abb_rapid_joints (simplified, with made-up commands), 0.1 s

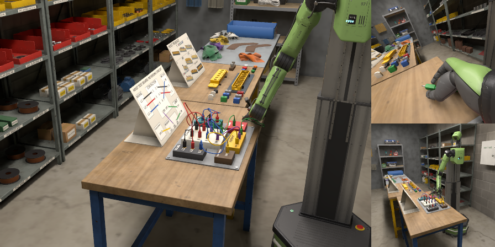R joints -15 22 57 -99 -140, 19 -462 813, -36 -70 -62, -89 46 0, 12, tips 16 27 125, 16 66 126, 6 43 74, -10 40 66. Torso joints 907. Base. Camera 2055 103 1676, -84 -38 -40, -42 91 1
MoveAbsJ [-15.3,22.2,57.2,-98.8,-140.0], v10, fine, tool0;
g_MoveTo 12.2;
Set_thumb [16.0,27.4,124.7];
Set_index [15.5,66.1,125.8];
Set_middle [6.5,43.2,74.2];
Set_ring [-9.9,40.3,66.0];
Set_torso [907.1];
Set_base [0.0,0.0,0.0];

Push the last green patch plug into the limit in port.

MoveAbsJ [-15.2,22.2,57.1,-98.8,-140.0], v20, fine, tool0;
g_MoveTo 3.9;
Set_thumb [15.0,33.4,124.7];
Set_index [15.5,60.2,125.8];
Set_middle [6.4,43.3,74.3];
Set_ring [-9.9,39.9,65.8];
Set_base [0.2,0.0,0.0];
